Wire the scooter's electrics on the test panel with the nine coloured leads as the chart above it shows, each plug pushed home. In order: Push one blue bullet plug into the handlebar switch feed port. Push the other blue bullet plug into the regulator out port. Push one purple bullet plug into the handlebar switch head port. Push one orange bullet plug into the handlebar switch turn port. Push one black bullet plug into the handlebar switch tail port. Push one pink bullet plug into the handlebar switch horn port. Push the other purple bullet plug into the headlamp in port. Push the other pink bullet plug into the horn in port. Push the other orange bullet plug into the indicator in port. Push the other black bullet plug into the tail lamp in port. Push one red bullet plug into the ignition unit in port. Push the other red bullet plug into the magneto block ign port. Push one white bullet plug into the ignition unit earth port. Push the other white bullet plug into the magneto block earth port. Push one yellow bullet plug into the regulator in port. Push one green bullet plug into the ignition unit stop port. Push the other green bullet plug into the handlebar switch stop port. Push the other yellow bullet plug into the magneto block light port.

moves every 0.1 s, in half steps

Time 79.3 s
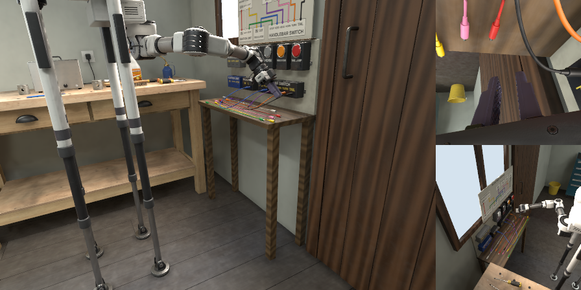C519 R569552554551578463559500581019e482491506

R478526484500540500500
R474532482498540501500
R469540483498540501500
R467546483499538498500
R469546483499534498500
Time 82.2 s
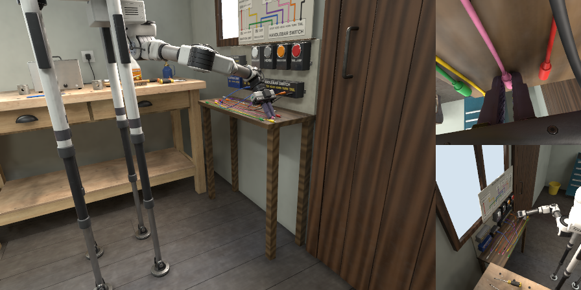C519 R560573545529577443589500546010e485505512

R502462506500498500500e502472496
R503446518500488500500
R503444533500476500500
R503448543500468500500
R502454546500462500500
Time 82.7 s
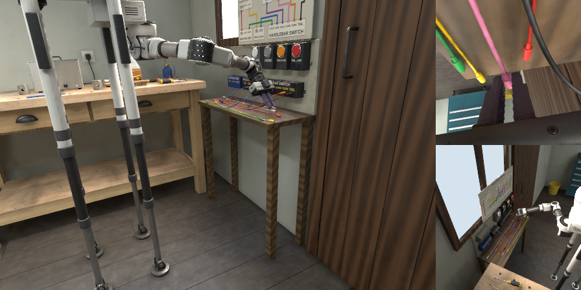C519 R560562551537577448581500558010e485498511

R503462543500460500500e490470487
R505468539500460500500e489468483
R505474536500460500500e487470483
R504482535500458500500
R505478534502460499500
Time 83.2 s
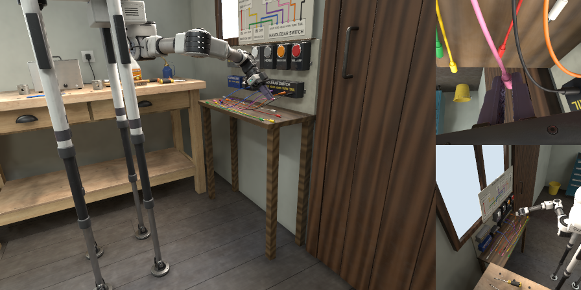C519 R561554561553577464555501583010e483491507

R505484529502460499500
R505486529500460500500e481482482
R503490528499458498500e480484480
R502492526499458498500e478488481
R504490525502460499500e480490480
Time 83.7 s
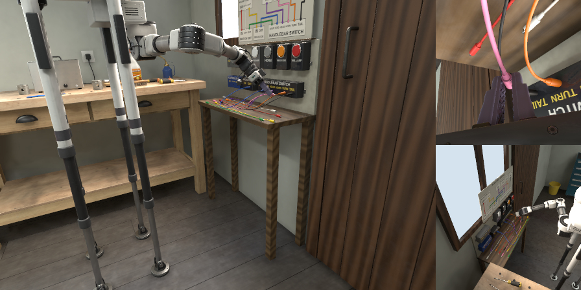C519 R562550569563576485522501597010e478487503

R502496526500460500500e479494483
R505490526502460499500e483488485
R502500529500460500500
R506496531502460499500
R504506535500460500500
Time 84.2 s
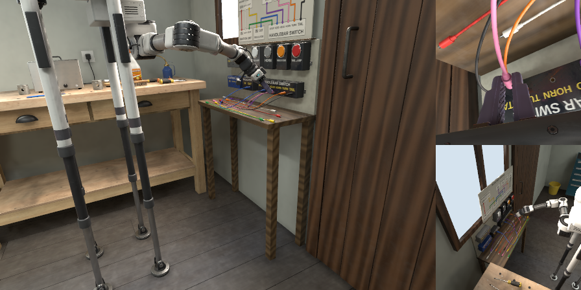C519 R563550576564577508487500599010e474486499

R508506540500460500500
R508508550500462500500e515492513
R510510553500466500500e519492518
R511510547500474500500e523496520
R507512535500482500500
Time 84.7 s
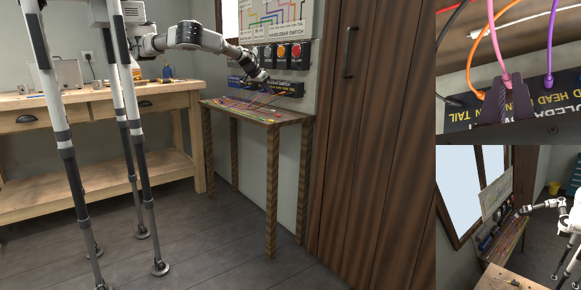C519 R565553588558577527458501591010e477485502

R505504519500490500500
hold
hold
R500498500
hold
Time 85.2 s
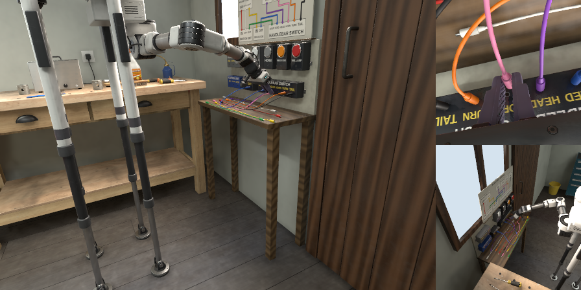C519 R566553590557577529454501589010e479485503

hold
R510496497
R524494495500500503500
R528494497
R522496503
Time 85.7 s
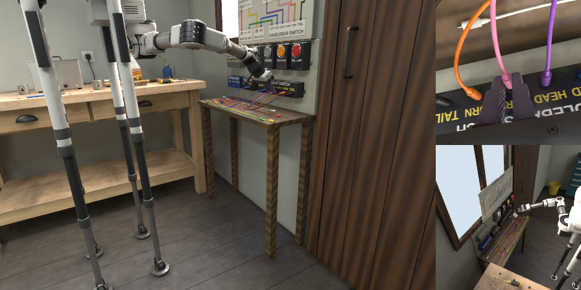C519 R569552589556578529454500589010e480484505

R518498507
R515500506
R515500506
R516500508
R517500509
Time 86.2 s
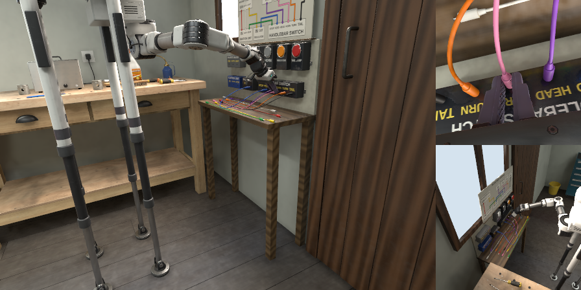C519 R572552591555578529454500589010e482484507

R520500510
hold
R512500506500498497500
R508500504
R504500502
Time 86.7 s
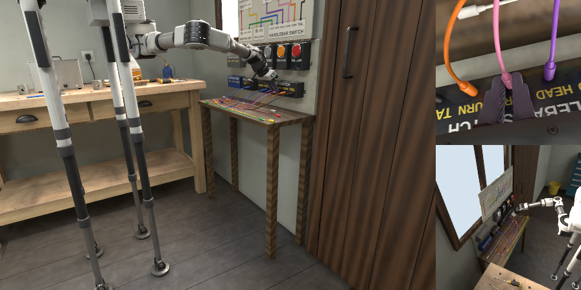C519 R574552591555579529453500588010e483485508

hold
hold
R500500500500500500500
hold
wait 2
R500500500500500500513
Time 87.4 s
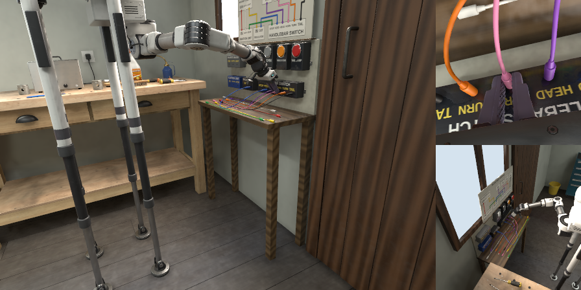C519 R574552591555578529453500588010e483485508

hold
hold
hold
hold
hold
R493482500502500499500
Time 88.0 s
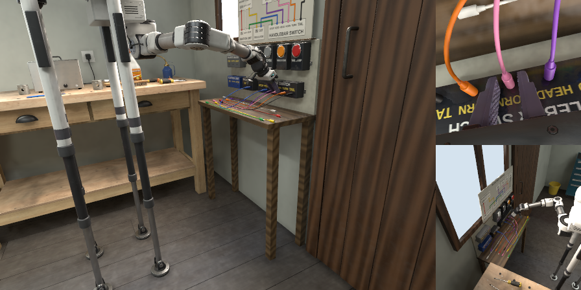C519 R573552591555578529453500588023e483485508

R482466506502500499476
R462466529
R446480558
R433492581502500499500e517496522
R431496591500502497500
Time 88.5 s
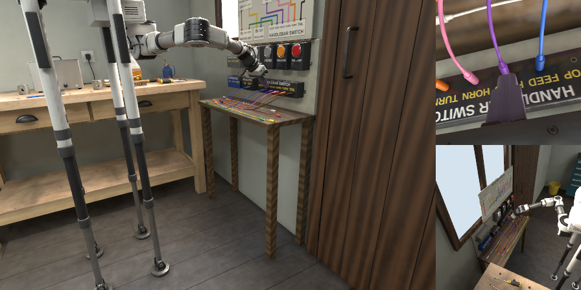C519 R561546603556577529454500589000e483482509

R430498596500502497500
R434500601503502498500e540512550
R436508601503504498500
R439510602502504496500
R442510605502502496500e549522581
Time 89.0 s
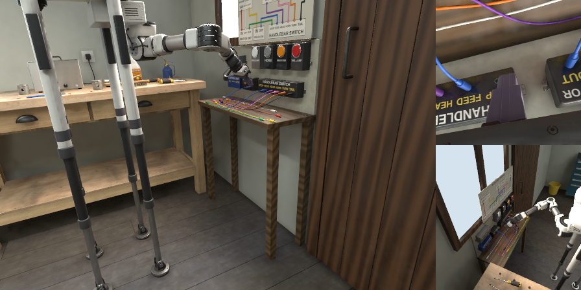C519 R547547626559575529456500590000e493487522

R443508604502502496500e547518588
R444512605502500493500e543522593
R447518606504498492500e538530597
R454528605504498492500
R459538604504498495500e525542602
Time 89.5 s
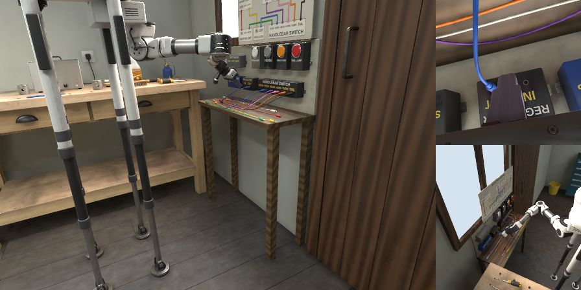C519 R532552656564570531456500590000e504493546

R465548602504496495500e517540605
R470556599502496493500e509546601
R476558591502498493500e502550594
R482552582504498495500e496544584
R487542562e494530565
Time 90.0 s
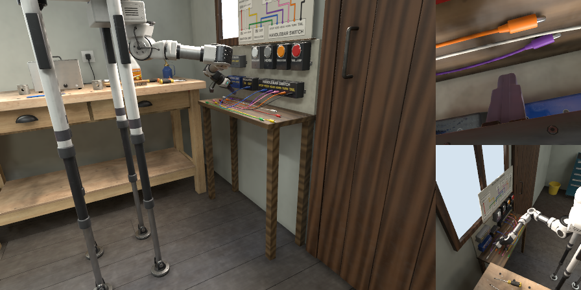C519 R526565679566566534454500589000e506504571

R492530542
R496514521
hold
hold
hold
R509508508
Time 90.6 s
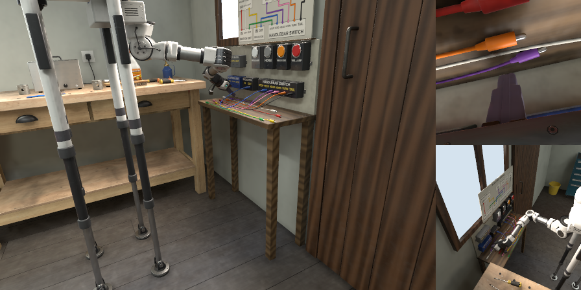C519 R525568683566566535454500589000e505507577

R517518515
R518524517
R514522512
R508518507
R504516502
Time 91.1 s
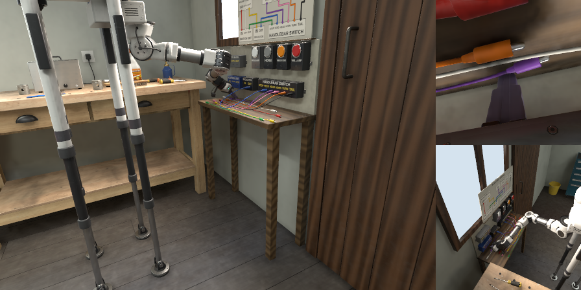C519 R528573686566566535454500589000e504510579

R500510500
R499504498
R488504494e501494502
R476504488
R467504483500500500500
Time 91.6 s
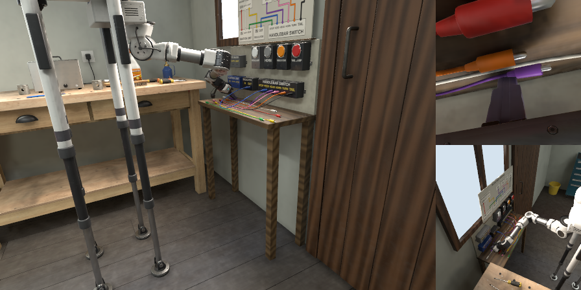C519 R527573685567565535454500589000e504510579

R464502482
R468498484498500501500
R473492488
R487482493
R497474500e504480499
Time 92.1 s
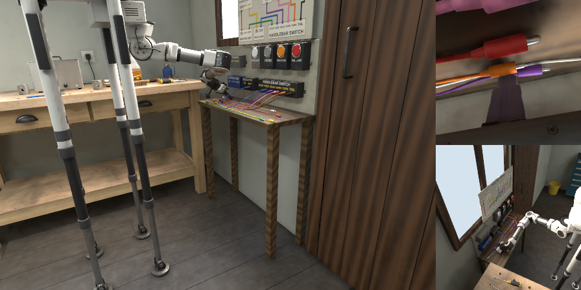C519 R520572682567566535454500589000e504511577

R503480500
hold
hold
hold
R519502495
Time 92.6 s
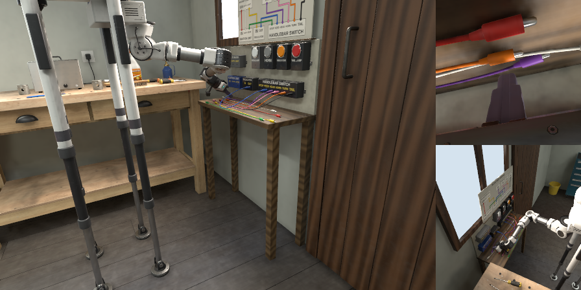C519 R520569682567566535454500589000e505509577

R537502489
R552504483
R555504483
R546508488e502492483
R531512491
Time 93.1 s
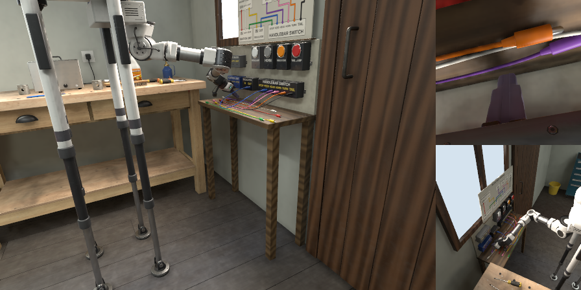C519 R532570679567566535454500589000e505508572

R516518495
R508518497
R502512499
R497504500
R486502495
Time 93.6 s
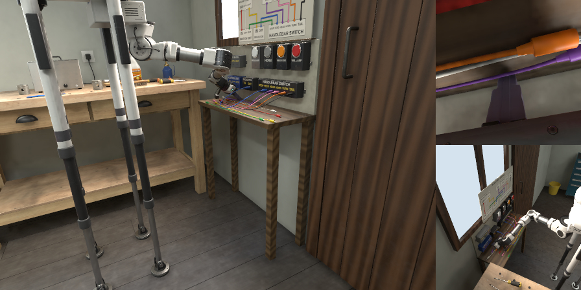C519 R534573678567566535454500589000e505509571

R473502491
R466502488
R465502487e500502493
R465502487e501498494
R465500487
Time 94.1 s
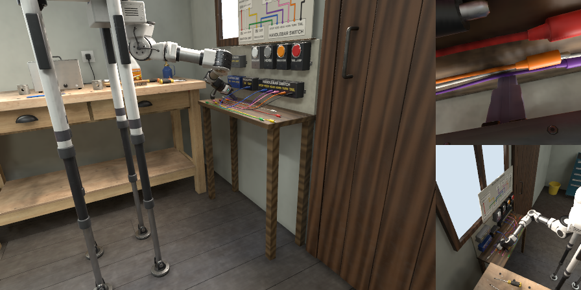C519 R527573675567565535454500589000e505510569

R468498487
R474492489
R486480495
R497472500
R501478502
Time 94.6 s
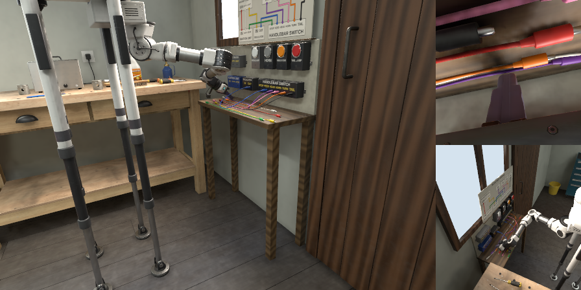C519 R521570673567566535454500589000e505509568

hold
R500500500
hold
hold
hold
R498498504498494501532e502490496
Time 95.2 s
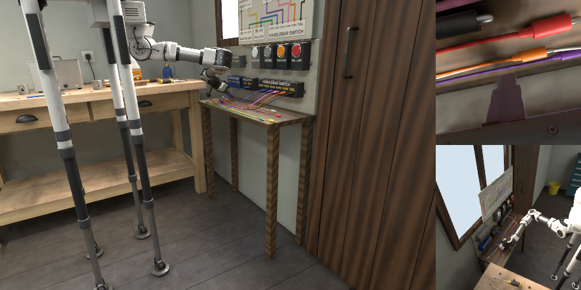C519 R521569673567566535453500589000e505509568

R495494506498486504500e503482490
R489486508498476507500e504470482
R484482509494470509500
R483478511491466512500
R481476512490466513500
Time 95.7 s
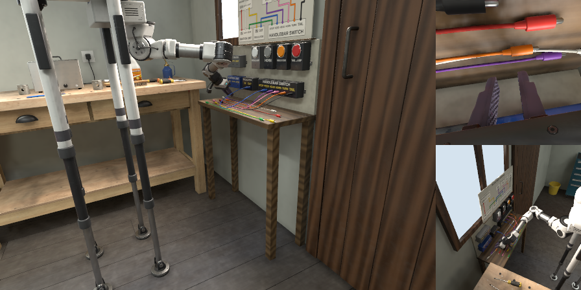C519 R518565676552573545434500575031e506501564

R480476513488464511500e503450490
R479478516490464510500
R483482521493462508500e502454499
R486488521495462504500
R490494523500462500500
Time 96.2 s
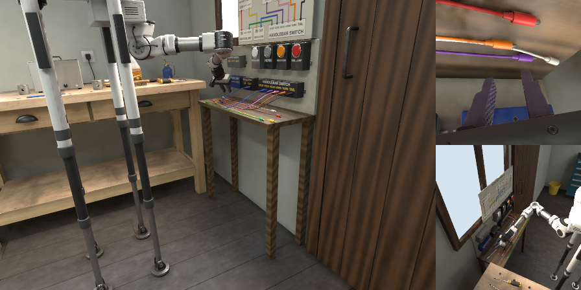C519 R513561680531579553413501550032e507490562

R493502523504462499500
R498510524508462497500
R503514523510462497500
R503518523513464497500e500494503
R503518520515464496500
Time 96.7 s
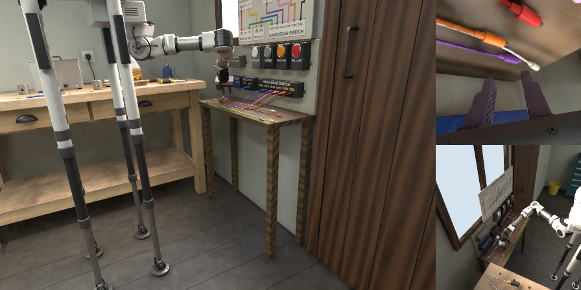C519 R513564686513573567402500519032e507489562

R500516520513466497500
R502510516510472497500
R501506512506480498500e500478523
R500502507504486499500e500486513
R501500504
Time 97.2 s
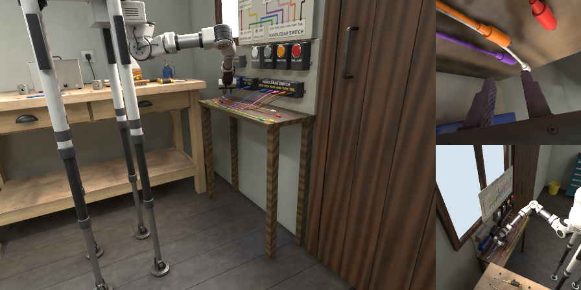C519 R513566689500568573400500500032e507484566

hold
hold
hold
R498516507500504500500e501512504
R496530511500510500500e502534506
R496534511e502542506
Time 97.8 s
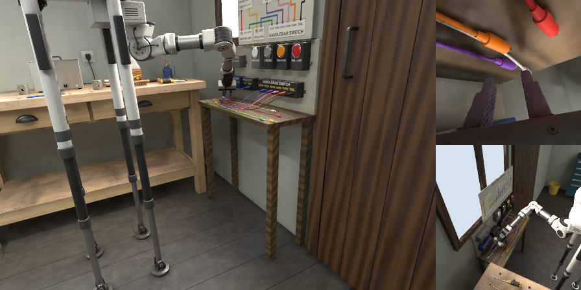C519 R513569690502568573400500502032e507487567

R499524506500506500500e503532500
R501512502e500518500
Re500508500
hold
hold
R500500500500500500483
